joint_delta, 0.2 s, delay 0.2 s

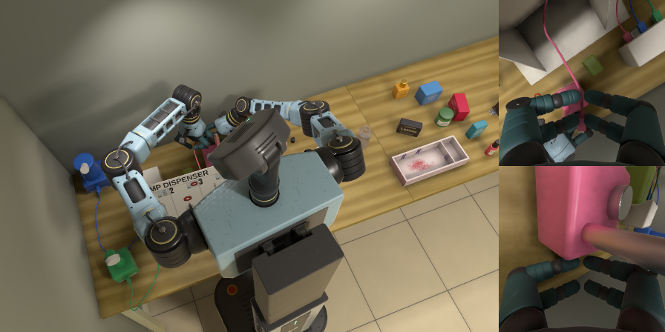R joints 54 20 -86 49 122 -41 -91, 554 -25 39, 12 71 -70, -2 70 71, 4, tips 19 -10 109, 19 10 109, -19 10 109, -19 -10 109. L joints 78 14 -92 75 -94 92 109, 470 47 183, -17 10 -98, 67 74 -4, 3, tips 19 10 109, 19 -10 109, -19 -11 109, -19 11 109. Torso joints 811. Base. Camera -298 184 1472, 42 -18 -89, -45 -89 -3

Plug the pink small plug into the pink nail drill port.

R497498498503496507505501t500500500i500500500m500500500r500500500 L496415471370525585488501i500500500m500522476r500478476 B500500500
